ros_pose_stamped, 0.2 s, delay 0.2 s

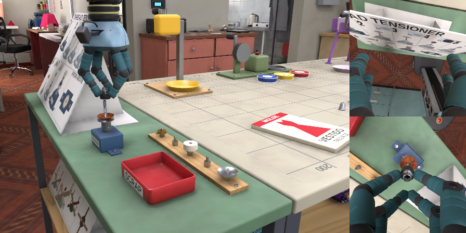R 450 21 120, 0 0 -100, -58 81 -1, 16, tips 19 -17 131, 19 16 130, -19 6 131, -19 -5 131. L 498 313 329, 0 0 -100, 0 -100 0, 112, tips 19 66 131, 19 -66 131, -19 -66 131, -19 66 131. Camera 151 -556 272, 60 73 -32, 77 -63 0
right_pose: {position: {x: 0.4499, y: 0.0212, z: 0.1201}, orientation: {x: -0.304, y: 0.953, z: -0.003, w: 0.001}}
right_gripper: {position: 0.0162}
right_thumb: {thumb_x: 0.0187, thumb_y: -0.0167, thumb_z: 0.1305}
right_index: {index_x: 0.0186, index_y: 0.0157, index_z: 0.1301}
right_middle: {middle_x: -0.0186, middle_y: 0.0064, middle_z: 0.1309}
right_ring: {ring_x: -0.0186, ring_y: -0.0054, ring_z: 0.1310}
left_pose: {position: {x: 0.4982, y: 0.3128, z: 0.3294}, orientation: {x: 1.000, y: 0.000, z: -0.001, w: 0.001}}
left_gripper: {position: 0.1117}
left_thumb: {thumb_x: 0.0186, thumb_y: 0.0661, thumb_z: 0.1310}
left_index: {index_x: 0.0186, index_y: -0.0661, index_z: 0.1310}
left_middle: {middle_x: -0.0186, middle_y: -0.0661, middle_z: 0.1310}
left_ring: {ring_x: -0.0186, ring_y: 0.0661, ring_z: 0.1310}

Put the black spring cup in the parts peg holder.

right_pose: {position: {x: 0.4987, y: -0.0271, z: 0.1271}, orientation: {x: -0.240, y: 0.971, z: -0.002, w: 0.000}}
right_gripper: {position: 0.0017}
right_thumb: {thumb_x: 0.0187, thumb_y: -0.0133, thumb_z: 0.1295}
right_index: {index_x: 0.0186, index_y: 0.0097, index_z: 0.1283}
right_middle: {middle_x: -0.0186, middle_y: -0.0010, middle_z: 0.1277}
right_ring: {ring_x: -0.0186, ring_y: 0.0033, ring_z: 0.1271}
left_pose: {position: {x: 0.4983, y: 0.3128, z: 0.3294}, orientation: {x: 1.000, y: 0.001, z: -0.001, w: 0.001}}
